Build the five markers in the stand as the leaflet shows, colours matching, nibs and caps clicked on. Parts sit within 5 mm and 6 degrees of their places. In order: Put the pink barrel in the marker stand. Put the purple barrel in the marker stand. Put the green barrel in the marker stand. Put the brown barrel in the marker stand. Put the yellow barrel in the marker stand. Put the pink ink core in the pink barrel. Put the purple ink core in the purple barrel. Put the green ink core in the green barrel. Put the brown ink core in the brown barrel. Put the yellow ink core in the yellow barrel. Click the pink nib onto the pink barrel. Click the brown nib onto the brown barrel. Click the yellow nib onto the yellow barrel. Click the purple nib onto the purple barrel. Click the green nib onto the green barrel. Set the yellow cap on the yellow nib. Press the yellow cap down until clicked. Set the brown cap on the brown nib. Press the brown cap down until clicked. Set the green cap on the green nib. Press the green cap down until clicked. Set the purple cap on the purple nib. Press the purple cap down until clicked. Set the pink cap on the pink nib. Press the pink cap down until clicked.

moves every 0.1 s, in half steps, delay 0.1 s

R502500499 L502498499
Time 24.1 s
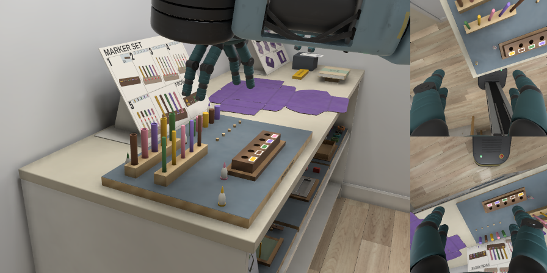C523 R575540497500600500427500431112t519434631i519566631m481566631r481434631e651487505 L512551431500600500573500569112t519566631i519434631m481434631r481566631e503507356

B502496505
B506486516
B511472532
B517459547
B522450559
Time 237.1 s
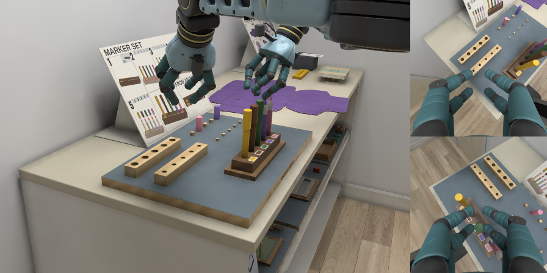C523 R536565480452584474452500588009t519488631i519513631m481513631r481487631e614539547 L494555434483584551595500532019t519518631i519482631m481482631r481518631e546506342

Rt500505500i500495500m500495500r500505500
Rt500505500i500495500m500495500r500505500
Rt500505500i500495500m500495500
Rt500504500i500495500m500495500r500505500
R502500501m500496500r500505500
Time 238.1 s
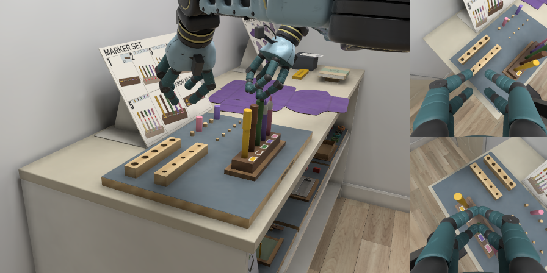C523 R536566480452584474452500588000t519495631i519507632m481506631r481493631e615539547 L495555434483584551595500532019t519518631i519482631m481482631r481518631e546506342

R502520499
R500522500t500504498i500494497
hold
R501520502r500504498
Rt500503498
Ri500494497
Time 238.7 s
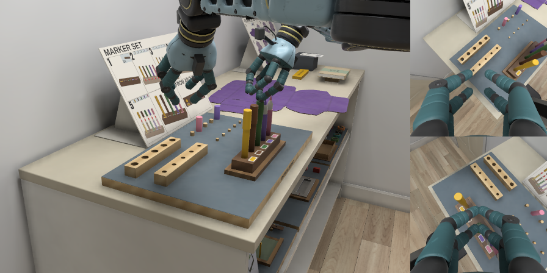C523 R536567480452584474452499588000t519494631i519507631m481505630r481493630e615540547 L495555434482584551595500532019t519518631i519482631m481482631r481518631e546506342

R501520502m500496499
Ri500495498
hold
R501512502t500501499i500497498m500498499r500503499
R501498502t500493500i500506500m500506501r500495501
R497486511t500485500i500514500m500515501r500487501
R493478527498502501500t500483500i500517500m500517501r500484501
R485478554498504501500t500488500i500513500m500516501r500484501
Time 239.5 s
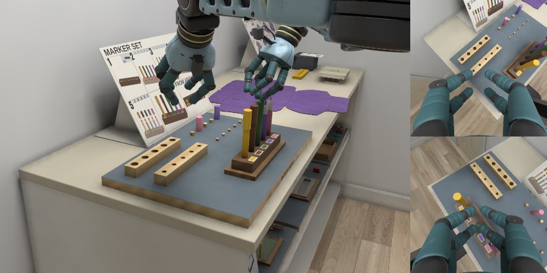C523 R535566482452584474452500588024t519479631i519519631m481518631r481481631e615539547 L494555434483584551595500532019t519518631i519482631m481482631r481518631e546506342

R478490582501506502500t500495500i500507500m500508500r500492500
R470506607500508500500i500502500m500503500r500498500
R464520623500508500500
R460530632500508500500m500499500
R461536634501510502500t500501500i500499500e532492519
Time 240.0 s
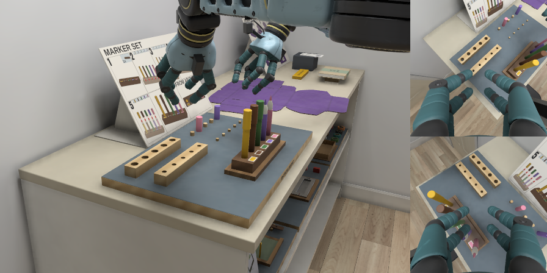C523 R530567500452584476456501590031t519477631i519523631m481523631r481477631e621538551 L494555434483584551595500532019t519518631i519482631m481482631r481518631e546506342

R460538632501510502500r500501500
R460540632501510502500
R460542632501510502500
R460546632501510502500
R462548630502510501500
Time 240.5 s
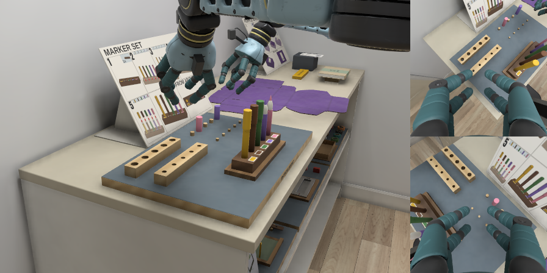C523 R522575526450584478461501592029t519478631i519522631m481522631r481478631e624537553 L495555434483584551595500532019t519518631i519482631m481482631r481518631e546506342

R461552628502510499500
R464554623502510499500
R466554614502510499500
R472554596
R480552573502506501500
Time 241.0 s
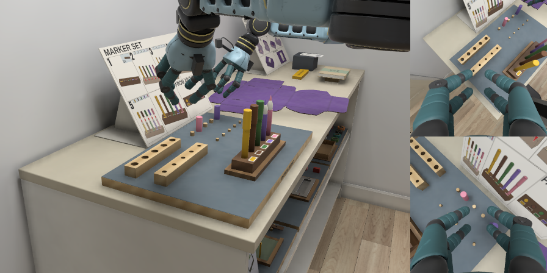C523 R514586551449584481467501594029t519478631i519522631m481522631r481478631e619538550 L494555435482584551595500532019t519518631i519482631m481482631r481518631e546506342

R488546549
R494534526
R498520509
R501510502
hold
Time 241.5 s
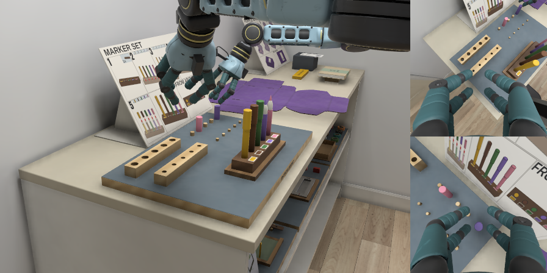C523 R513591555449584483468500595029t519478631i519522631m481522631r481478631e616540548 L495555434483584551595500532019t519518631i519482631m481482631r481518631e546506342

hold
hold
hold
R501512498
R501524498
R501534498
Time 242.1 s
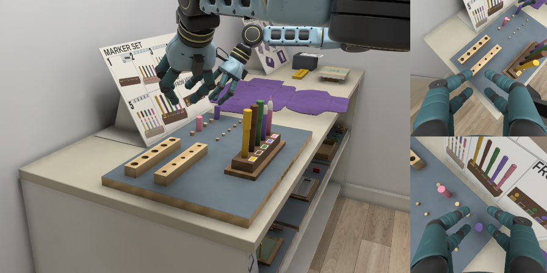C523 R513593555449584483468500595029t519478631i519522631m481522631r481478631e616540547 L495555434483584551595500532019t519518631i519482631m481482631r481518631e546506342

R504534499
R504524499
hold
hold
hold
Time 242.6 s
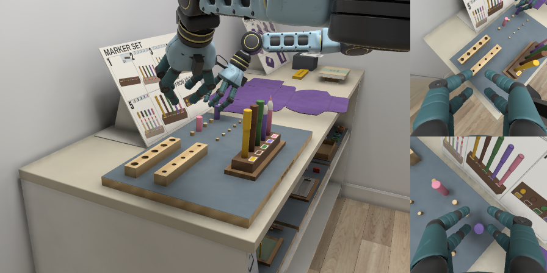C523 R513598555449584483468500595029t519478631i519522631m481522631r481478631e615542546 L495555434483584551595500532019t519518631i519482631m481482631r481518631e546506342

hold
R502498499t500504500i500495500m500496500r500504500
hold
Rt500504500i500495500r500504500
Rt500504500i500495500m500496500r500504500
Rt500504500i500495500m500496500r500504500
Rt500504500i500495500r500504500
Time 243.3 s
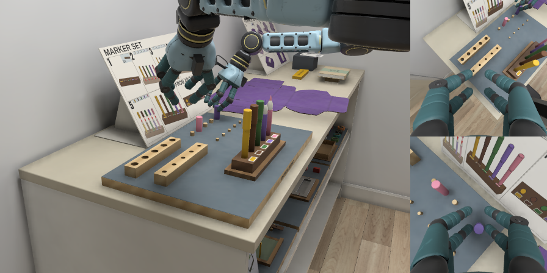C523 R513598555449584483468500595017t519483631i519516631m481518631r481483631e615542546 L494555434483584551595500532019t519518631i519482631m481482631r481518631e546506342

Rt500504500i500495500m500496500r500504500
Rt500504500i500495500m500501500r500499500
Rt500504500i500495500
Rt500504500i500495500
Rt500504500i500495500
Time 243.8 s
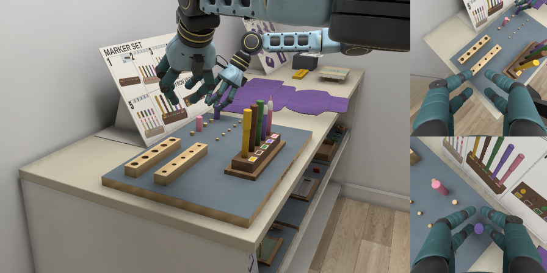C523 R513598555449584483468500595003t519490631i519509631m481517631r481483631e615542546 L494555434483584551595500532019t519518631i519482631m481482631r481518631e546506342

Rt500504500i500495500
Rt500505500i500497500
Rt500502499i500497498m500497499r500503499
Rt500503498i500494497m500494498r500506498
Rt500503499i500498499m500496500r500504500
Rt500502500i500497499m500499500r500501500
Rt500503499i500495498m500497499r500503499
R504496499
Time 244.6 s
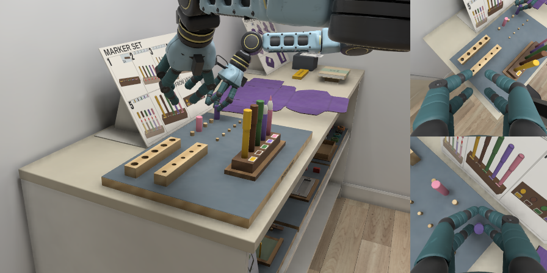C523 R513598555449584483468500595000t519493631i519506631m481516631r481484631e615542546 L494555434483584551595500532019t519518631i519482631m481482631r481518631e546506342

R505476495t500504498i500493497m500496498r500504498
R509454487m500496499r500504499e513482517
R520432466500504500500i500494498
R534420439498508501500
R548416415498510501500
